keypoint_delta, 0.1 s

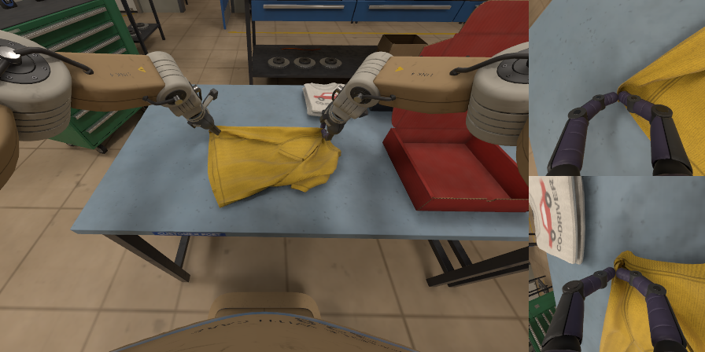R 203 448 550, 1 82 57, 9 56 -82, 0, tips 0 -10 144, 0 6 143. L -189 445 554, 0 82 57, 82 32 -46, 0, tips 0 10 144, 0 -6 143. Base. Head 0 52. Camera 483, 0 79 61, 100 0 0

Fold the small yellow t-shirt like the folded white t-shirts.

R500506512500497504500502497t500520489i500473484 L500507512500499500500499500t500481490i500526484 B500500500
